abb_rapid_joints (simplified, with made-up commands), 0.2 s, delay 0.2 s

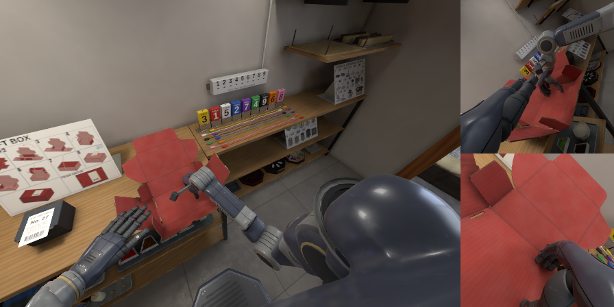R joints -7 17 -16 90 -2 -70 12, 514 -55 837, 0 0 -100, 98 21 0, 65, tips 16 7 124, 21 88 125, 4 86 124, -13 87 122, -28 89 109. L joints 6 -15 23 133 61 -90 -56, 335 155 963, 27 -27 -92, -64 66 -39, 30, tips 56 -104 75, 27 -143 97, 4 -153 102, -18 -145 97, -40 -123 85. Torso joints 612. Base. Head -28 46. Camera 100 -37 1475, 61 -32 -72, -47 -88 0
T_ROB_R: MoveAbsJ [-6.7,16.7,-16.0,90.3,-2.4,-69.8,11.8], v10, fine, tool0;
T_ROB_R: g_MoveTo 65.1;
T_ROB_R: Set_thumb [16.0,7.0,123.9];
T_ROB_R: Set_index [21.0,88.3,125.1];
T_ROB_R: Set_middle [3.5,85.9,124.5];
T_ROB_R: Set_ring [-12.5,87.5,121.6];
T_ROB_R: Set_little [-27.5,89.3,108.8];
T_ROB_L: MoveAbsJ [6.2,-14.8,22.6,132.9,60.9,-89.6,-55.6], v10, fine, tool0;
T_ROB_L: g_MoveTo 29.6;
T_ROB_L: Set_thumb [55.6,-103.8,74.6];
T_ROB_L: Set_index [26.9,-143.4,96.8];
T_ROB_L: Set_middle [4.1,-153.5,102.3];
T_ROB_L: Set_ring [-17.8,-144.9,97.0];
T_ROB_L: Set_little [-39.8,-123.1,85.2];
Set_torso [611.9];
Set_base [0.0,0.0,0.0];
Set_head [-27.8,46.0];

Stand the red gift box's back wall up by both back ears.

T_ROB_R: MoveAbsJ [-6.7,16.1,-16.0,89.0,-2.3,-69.2,11.5], v50, fine, tool0;
T_ROB_R: g_MoveTo 63.8;
T_ROB_R: Set_thumb [15.4,7.8,124.1];
T_ROB_R: Set_index [21.2,86.4,125.2];
T_ROB_R: Set_middle [3.7,86.7,125.4];
T_ROB_R: Set_ring [-12.6,87.3,121.6];
T_ROB_R: Set_little [-27.5,89.7,108.9];
T_ROB_L: MoveAbsJ [5.4,14.7,23.5,118.8,56.9,-105.2,-50.0], v600, fine, tool0;
T_ROB_L: Set_thumb [55.3,-103.4,74.7];
T_ROB_L: Set_index [26.9,-143.8,96.8];
T_ROB_L: Set_middle [4.0,-153.5,102.3];
T_ROB_L: Set_ring [-17.7,-144.9,96.9];
T_ROB_L: Set_little [-39.5,-122.5,84.7];
Set_base [-0.1,0.2,0.0];
